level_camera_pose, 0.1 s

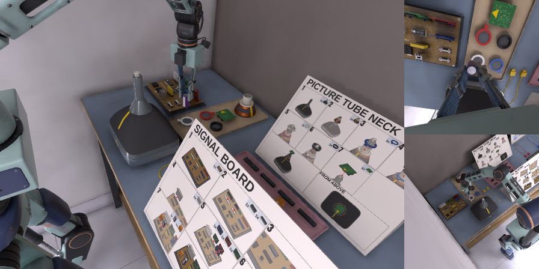R -28 501 825, 0 100 0, 85 0 -53, 24. Base. Camera 624, 4 64 76, 100 -6 0
R493625456500600500585500447024 B500500500

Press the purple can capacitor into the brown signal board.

R484625470500600501577501436014
